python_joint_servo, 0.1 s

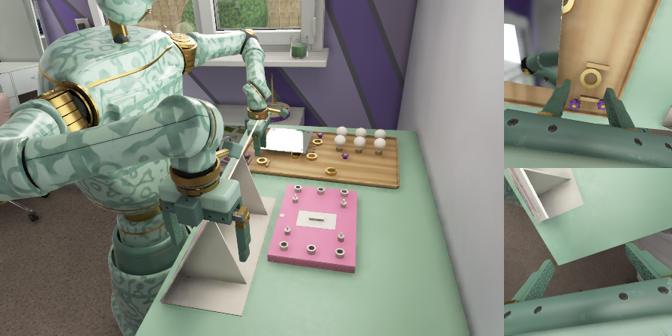R joints 120 61 -100 94 -120 120 -100, 509 -369 282, 0 1 -100, 100 3 0, 110. L joints 82 76 -100 138 -141 89 44, 318 295 61, 1 -1 -100, 7 -100 1, 52. Torso joints 274. Base. Camera 767 -731 700, -36 76 -54, 92 39 -7
right.servo_j([2.097, 1.061, -1.737, 1.633, -2.101, 2.089, -1.742])
right.gripper.move(0.110)
left.servo_j([1.424, 1.325, -1.747, 2.414, -2.463, 1.554, 0.770])
left.gripper.move(0.052)
torso.move(0.274)
base.move(0.000, 0.000, 0.000)

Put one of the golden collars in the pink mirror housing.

right.servo_j([2.096, 1.060, -1.737, 1.632, -2.101, 2.088, -1.743])
left.servo_j([1.397, 1.300, -1.755, 2.386, -2.482, 1.529, 0.788])
